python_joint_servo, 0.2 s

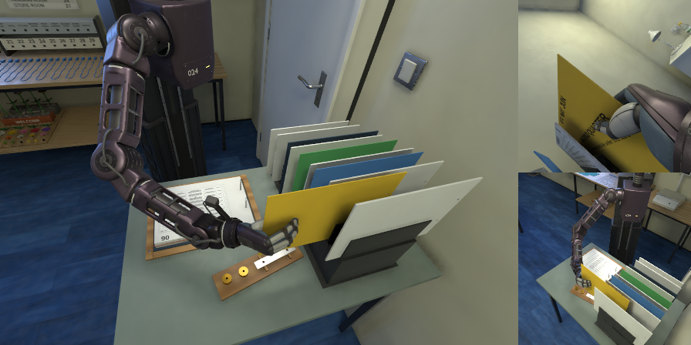R joints 28 42 -38 68 29 33 112, 613 -236 252, 47 85 24, 84 -51 18, 0, tips 13 34 104, 18 45 105, 3 43 105, -11 41 102, -23 41 92. Torso joints 739. Base. Camera 703 -518 660, -39 61 -70, 81 59 6
arm.servo_j([0.488, 0.738, -0.668, 1.194, 0.512, 0.583, 1.956])
arm.gripper.move(0.000)
arm.move_thumb(0.013, 0.034, 0.104)
arm.move_index(0.018, 0.045, 0.105)
arm.move_middle(0.003, 0.043, 0.105)
arm.move_ring(-0.011, 0.041, 0.102)
arm.move_little(-0.023, 0.041, 0.092)
torso.move(0.739)
base.move(0.000, 0.000, 0.000)

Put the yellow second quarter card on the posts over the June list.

arm.servo_j([0.371, 0.860, -0.601, 1.256, 0.510, 0.655, 2.024])
arm.move_thumb(0.014, 0.048, 0.099)
arm.move_index(0.017, 0.038, 0.102)
arm.move_middle(0.003, 0.039, 0.103)
arm.move_ring(-0.010, 0.038, 0.101)
base.move(0.000, 0.000, 0.001)
